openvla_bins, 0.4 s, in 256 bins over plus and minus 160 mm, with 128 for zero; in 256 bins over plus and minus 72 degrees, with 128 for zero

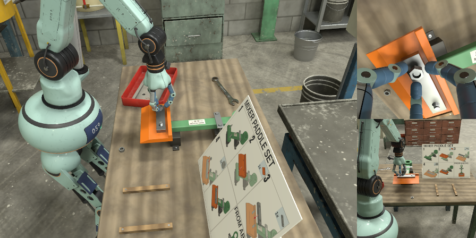R -68 -52 1130, 6 78 63, 62 47 -63, 29, tips 0 -23 146, 20 11 147, -20 11 147. Base. Camera 783, -4 -78 -62

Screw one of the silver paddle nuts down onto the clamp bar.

128 128 128 124 66 78 52 128 128 128 128 128 128 128 128 128 128 128 128
